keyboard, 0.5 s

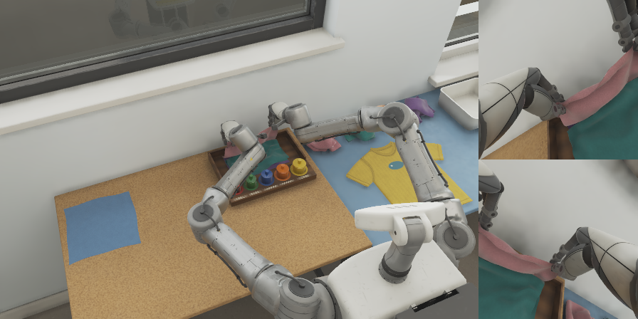R 118 1198 1314, -10 97 24, -37 -26 89, 0, tips 17 44 133, 26 53 135, 3 49 134, -11 49 131. L -47 1225 1248, -10 97 24, 36 26 -89, 0, tips 17 -40 135, 25 -53 135, 9 -54 137, -12 -51 132. Base. Camera 1338, -1 73 68, 100 2 0

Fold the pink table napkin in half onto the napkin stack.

R> a6 f11 s1 L> a6 f7 k1
